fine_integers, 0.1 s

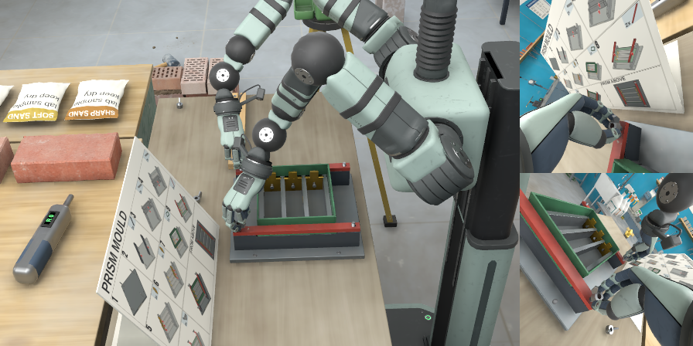R 456 -95 88, 1 2 -100, -14 99 2, 9, tips 14 28 105, 21 52 106, 5 47 105, -8 36 47. L 450 113 88, 2 2 -100, -61 -79 -3, 10, tips 13 -27 105, 20 -50 105, 5 -49 105, -9 -36 47. Base. Camera 346 1166 1065, 4 -78 -63, -100 -1 -5
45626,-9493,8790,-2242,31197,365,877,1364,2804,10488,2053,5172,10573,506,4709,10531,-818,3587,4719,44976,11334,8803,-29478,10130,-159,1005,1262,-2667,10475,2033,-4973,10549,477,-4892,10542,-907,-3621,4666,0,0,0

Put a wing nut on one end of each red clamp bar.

45574,-9417,8325,-2245,31200,362,0,1510,3640,10246,1844,4374,10385,505,4698,10526,-816,3590,4712,44980,11278,8359,-29472,10146,-147,0,1370,-3903,10097,1898,-4310,10326,496,-4425,10340,-910,-3624,4658,-4,4,2
